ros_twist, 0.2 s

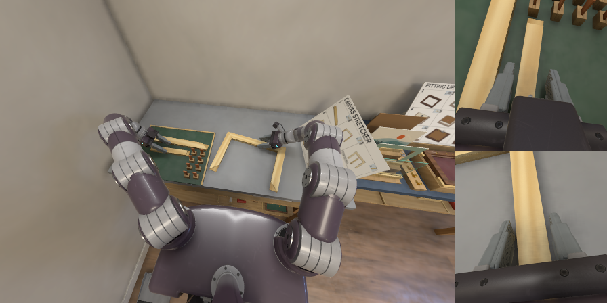R 578 -101 25, 16 75 -64, 98 -20 0, 50. L 442 417 60, -1 -72 -69, -100 2 0, 46. Base. Camera 14 12 735, 55 8 -83, 15 -99 0

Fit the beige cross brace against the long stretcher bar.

right_twist: {linear: {x: 0.000, y: 0.000, z: 0.000}, angular: {x: 0.00, y: 0.00, z: 0.00}}
right_gripper: {position: 0.050}
left_twist: {linear: {x: 0.001, y: -0.005, z: 0.001}, angular: {x: 0.00, y: 0.00, z: 0.00}}
left_gripper: {position: 0.046}
cmd_vel: {linear: {x: 0.000, y: 0.000}, angular: {z: 0.00}}
